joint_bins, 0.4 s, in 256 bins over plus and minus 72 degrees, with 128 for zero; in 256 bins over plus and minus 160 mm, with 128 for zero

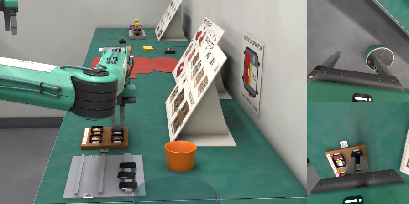R joints 81 41 -85 103 83 -90 -3, 576 -178 37, 1 0 -100, 90 -43 1, 14. L joints 7 100 10 107 105 -103 19, 428 545 241, 0 0 -100, 0 -100 0, 110. Torso joints 529. Base. Camera 21 -1449 537, 45 84 -30, 88 -47 0

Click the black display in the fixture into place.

131 129 130 130 131 125 127 32 130 127 127 128 127 127 128 255 128 128 128 128
